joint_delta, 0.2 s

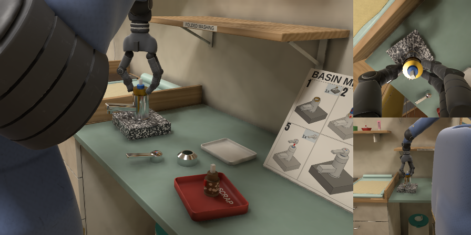R joints 137 -15 -128 97 -33 40 -99, 629 292 154, 0 0 -100, 59 -80 0, 43, tips 0 -34 177, 15 32 178, -15 33 179. Torso joints 642. Camera -50 -581 439, 66 67 -34, 72 -69 3

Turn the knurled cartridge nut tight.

R500500500500500500501483t500516494i500488497m500486495
